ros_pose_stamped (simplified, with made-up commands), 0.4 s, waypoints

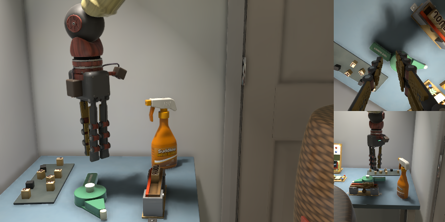R 562 -303 104, -2 1 -100, -53 85 1, 30. Base. Camera 542 492 381, -18 -95 -24, -98 19 -1
pose: {position: {x: 0.5621, y: -0.3027, z: 0.1036}, orientation: {x: 0.276, y: -0.961, z: -0.006, w: 0.006}}
gripper: {position: 0.0304}
base: {forward: 0.0000, left: 0.0000, turn_left: 0.000}

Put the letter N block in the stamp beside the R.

pose: {position: {x: 0.6429, y: -0.3535, z: 0.0872}, orientation: {x: -0.016, y: -1.000, z: -0.001, w: 0.005}}
